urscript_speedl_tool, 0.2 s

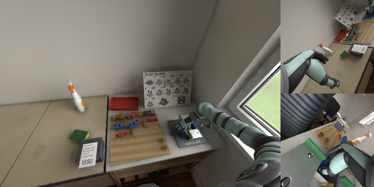R 298 638 367, -1 100 1, -98 -1 -19, 27, tips 13 20 104, 18 59 105, 3 59 105. L -468 280 61, 0 100 0, -14 0 -99, 64, tips 13 -1 104, 17 -78 106, 3 -77 105. Base. Head -22 36. Camera 1399, 3 66 75, 100 -4 0

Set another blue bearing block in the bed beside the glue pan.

speedl(in_tool([-0.002, 0.002, -0.138, 0.00, 0.00, 0.00]), a=5) # right
rq_move(169) # right
set_thumb([0.000, 0.000, 0.000]) # right
set_index([0.000, 0.000, 0.000]) # right
set_middle([0.000, 0.000, 0.000]) # right
speedl(in_tool([0.000, 0.000, 0.000, 0.00, 0.00, 0.00]), a=5) # left
rq_move(53) # left
set_thumb([0.000, 0.000, 0.000]) # left
set_index([0.000, 0.000, 0.000]) # left
set_middle([0.000, 0.000, 0.000]) # left
set_base([0.000, 0.000, 0.00])
set_head([0.00, 0.00])
